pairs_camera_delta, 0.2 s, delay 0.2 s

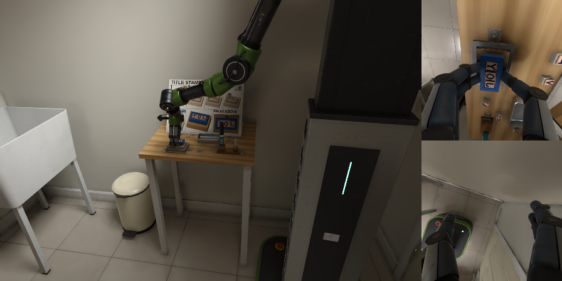R 794 -186 1312, 12 67 74, 95 -29 10, 126, tips 0 -75 146, 12 74 147, -12 74 147. L -167 -3 1280, 1 90 44, 17 -43 89, 29, tips 0 22 144, 12 -24 146, -12 -25 146. Base. Camera 652, -3 -88 -48

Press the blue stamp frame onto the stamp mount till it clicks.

R: position x=+0 y=+0 z=+0 rotation rx=+0.0 ry=-0.1 rz=+0.1 index index_x=+0 index_y=+0 index_z=+0 middle middle_x=+0 middle_y=+0 middle_z=+0 | L: position x=+1 y=+1 z=+1 grip=-15 thumb thumb_x=+0 thumb_y=-24 thumb_z=-10 index index_x=+0 index_y=+24 index_z=-9 middle middle_x=+0 middle_y=+22 middle_z=-8
